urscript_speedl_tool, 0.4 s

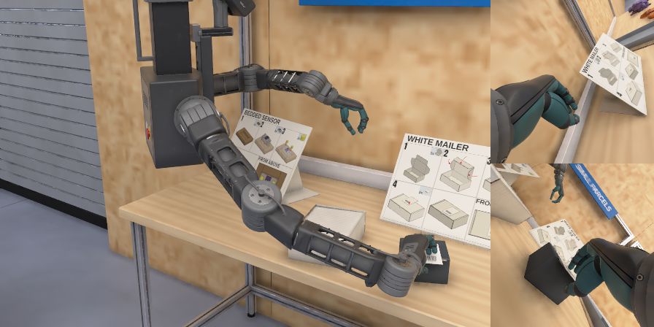R 440 683 1264, 59 65 49, 16 -68 71, 31, tips 15 24 124, 21 69 125, 4 70 125, -13 70 122. L 375 494 1853, 26 97 0, -97 26 0, 10, tips 15 -34 124, 21 -60 125, 4 -60 125, -12 -60 122. Base. Camera 758, -1 31 95, 100 2 0

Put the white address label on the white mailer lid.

speedl(in_tool([-0.001, 0.001, 0.001, 0.00, 0.00, 0.00]), a=5) # right
rq_move(198) # right
set_thumb([-0.001, 0.012, 0.000]) # right
set_index([0.000, -0.008, 0.000]) # right
set_middle([0.000, -0.012, 0.000]) # right
set_ring([0.000, -0.012, 0.000]) # right
speedl(in_tool([0.000, 0.000, 0.000, 0.00, 0.00, 0.00]), a=5) # left
rq_move(228) # left
set_thumb([0.000, 0.000, 0.000]) # left
set_index([0.000, 0.000, 0.000]) # left
set_middle([0.000, 0.000, 0.000]) # left
set_ring([0.000, 0.000, 0.000]) # left
set_base([0.000, 0.000, 0.000])
